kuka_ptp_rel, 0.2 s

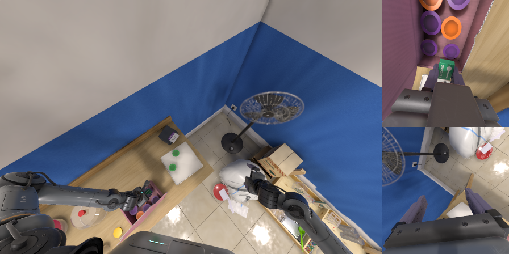R joints -23 59 -17 131 -37 -57 1, 317 -290 307, 42 0 -91, -91 0 -42, 94. L joints 25 63 -112 112 3 -43 -117, 115 276 131, 11 -8 -99, 57 82 0, 33. Torso joints 735. Base. Head 10 66. Camera 219 10 1045, 40 7 -91, 18 -98 0

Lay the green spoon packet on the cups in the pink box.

R: PTP_REL {A1 0.03, A2 0.01, A3 0.02, A4 -0.01, A5 -0.05, A6 0.02, A7 0.03}
L: PTP_REL {A1 -3.79, A2 0.90, A3 -2.86, A4 -3.18, A5 8.02, A6 3.81, A7 -4.09}
L: GRIP(29.8)
